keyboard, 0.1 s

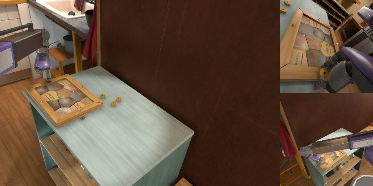R -440 668 997, 1 100 0, 25 0 -97, 21, tips 15 27 122, 24 62 123, 6 63 123, -8 28 64, -17 31 56. Base. Camera 719, 6 58 81, 100 -10 0

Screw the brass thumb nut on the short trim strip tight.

> x14 thumb 0 -10 3 index 1 5 2 middle -1 6 3 ring 2 -1 1
